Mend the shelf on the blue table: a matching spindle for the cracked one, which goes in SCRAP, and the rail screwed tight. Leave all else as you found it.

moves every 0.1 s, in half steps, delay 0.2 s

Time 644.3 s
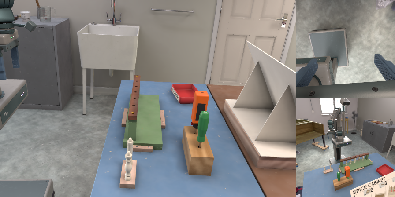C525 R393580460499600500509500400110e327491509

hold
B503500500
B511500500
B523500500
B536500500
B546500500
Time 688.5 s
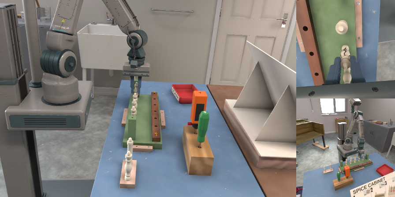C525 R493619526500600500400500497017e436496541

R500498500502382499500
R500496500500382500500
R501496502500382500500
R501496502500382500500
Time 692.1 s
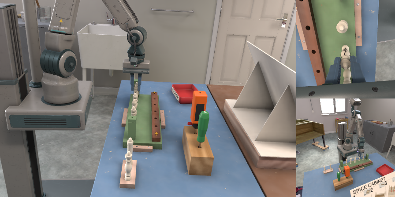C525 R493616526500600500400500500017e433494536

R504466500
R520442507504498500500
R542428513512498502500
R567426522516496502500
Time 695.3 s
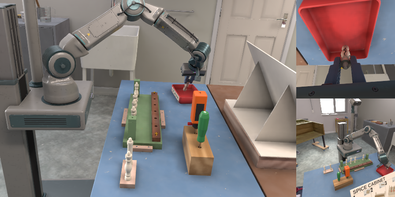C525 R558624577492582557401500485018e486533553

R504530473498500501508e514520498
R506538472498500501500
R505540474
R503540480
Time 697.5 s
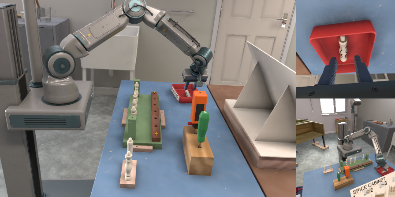C525 R559622567493585552401500487033e486532552

R469426424487502499500
R461458404487502501500
R458482392489502500500e476464477
R457496388489502500500e480472478
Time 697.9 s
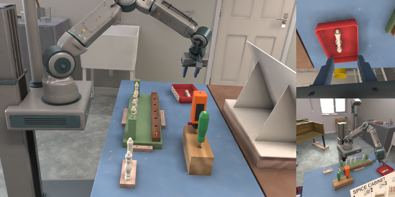C525 R553606554494589545401499488044e478521548

R455498389489502500500e483474474
R455500389489502500500e484476472
R455500389489502500500e486478471
R454500387489502500500e488482470
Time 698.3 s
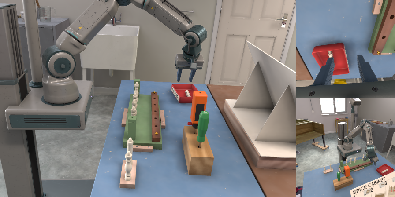C525 R544605531495592538400499490044e474515543

R454498387488502498500
R454500387489502500500
R455498389489502500500
R455500389489502500500
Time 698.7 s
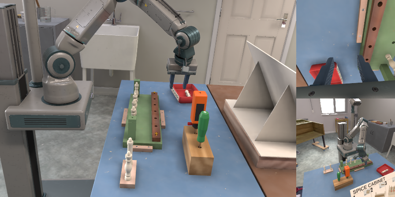C525 R534605508497595531400499492044e472511536

R455498389489504500500
R455498389489504500500e505498470
R454498387488502498500e507500469
R453500389488502498500
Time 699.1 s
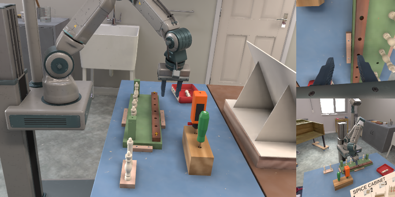C525 R525605485498597525400499494044e472510528

R452500388489502500500
R455498389489502500500
R457498388489502500500
R455498389487502501500
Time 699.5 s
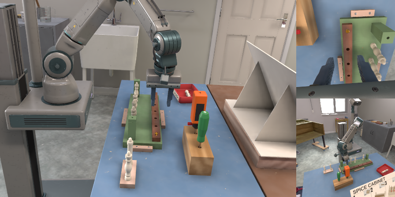C525 R515605462499598518400500495044e473510520

R454500387489502500500e515514451
R454500387489502500500e514516449
R455500389488502498500e512518445
R454498391488502498500
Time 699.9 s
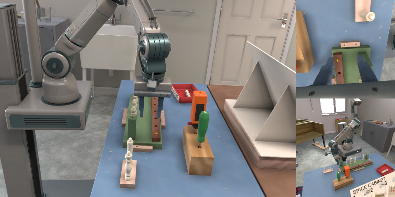C525 R506605439499599510400499497044e476513509

R455498395489504500500
R462498405491504499500
R469500424493502499500
R478500446494500500500
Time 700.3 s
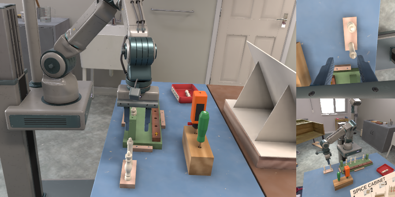C525 R496605418500600503400500499044e477517497

R486500465496500500500
hold
R498498494
hold
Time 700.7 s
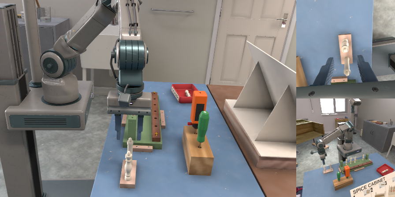C525 R493605410500600501400500499044e477518491

hold
R500518500
R503534501
R504548500
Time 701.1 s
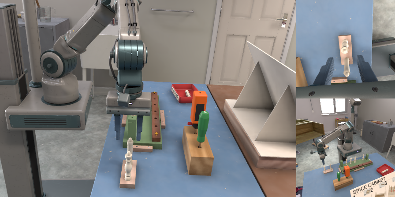C525 R493605409500600500400500499044e477519491

R504550500e521522494
R500544500
R500534500
R500518500
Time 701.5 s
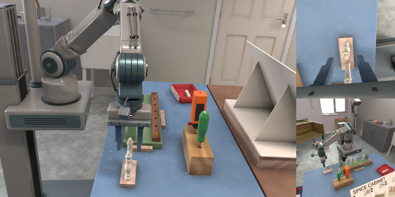C525 R494615410500600500400500499044e481523490

hold
hold
R498500501500500500460
R498500501500500500460
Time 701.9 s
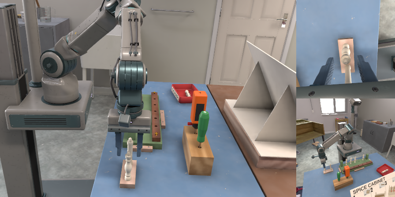C525 R494617409500600500400500499044e481523489

R500498500500500500465
hold
hold
R500500500
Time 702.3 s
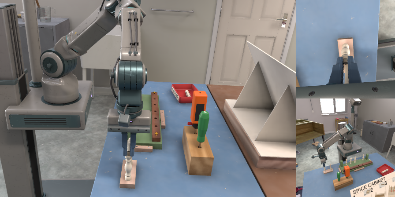C525 R494617409500600500400500499008e481523489

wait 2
R500488500
R500474500
R500452500
R500434500
R500412500
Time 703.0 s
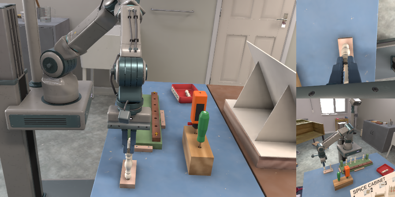C525 R494613409500600500400500499008e480521490

R500398504
R500394515e473466528
R499404535e472464542
R500436569
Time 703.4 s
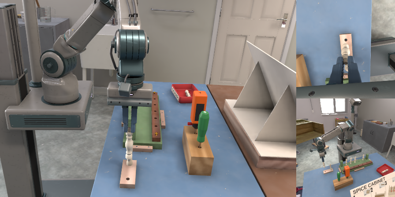C525 R494593410500600500400500499008e474515494

R498470596
R497492611
R498498613
R499500615e439464579
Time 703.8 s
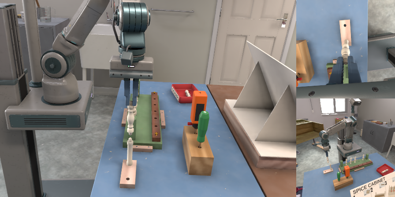C525 R494584428501600500400501499008e465505509

R499500615e434468572
R499500615e426470562
R497498611e416470549
R499500604e413472531
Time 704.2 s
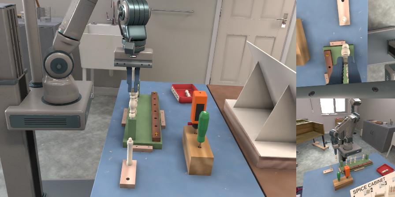C525 R493584451500600500400500499008e451498524

R500500597e427480527
R500500597e457496558
R500500606e476510590
R502498616e477518602
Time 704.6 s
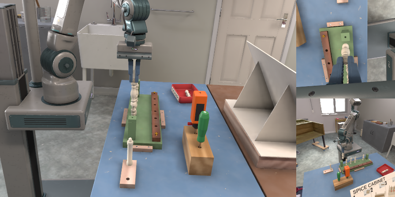C525 R493584471500600500400500500008e437494532

R500498617500500500500e471522600
R499500615e467526595
R499500615e464530588
R499500615e459532581
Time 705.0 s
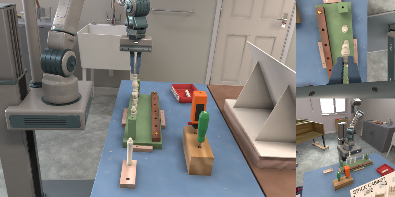C525 R493584495500600500400500500008e432499553

R498502613e456532574
R497518605
R498544587
R500562558
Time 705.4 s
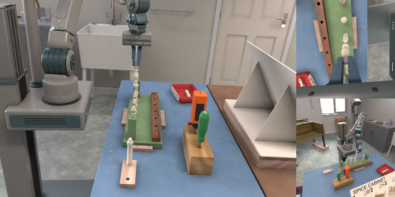C525 R493585518500600499400500500008e424506569

R500570528
R500560506
R500542500
R500524500
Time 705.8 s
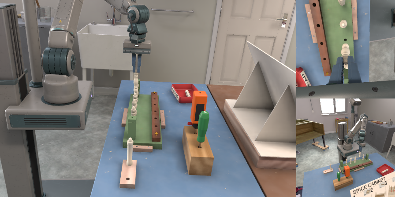C525 R493598526500600500400500500008e425508572

hold
hold
hold
R499514498
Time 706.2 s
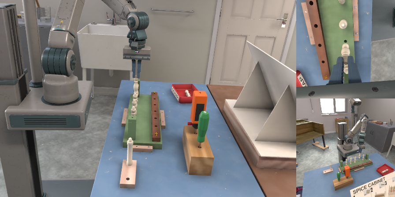C525 R493602526500600500400500500008e426508572

R499528498
R499540498
R500542500
R500534500
R500524500
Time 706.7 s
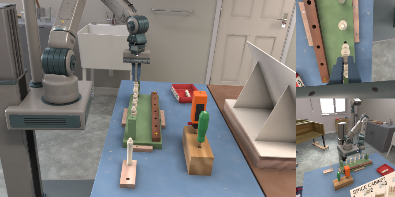C525 R493608526500600500400500500008e430509572

R500518500
R500518500
R500518500
R500520500
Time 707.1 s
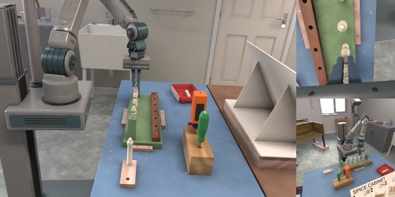C525 R493613526500600500400500500008e433509572

R500524500
R499526498
R500526500
R498532501
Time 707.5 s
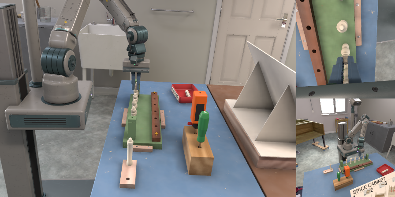C525 R493616526500600500400500500008e435509571

R498534501
R497532499
R497522499
R497512499
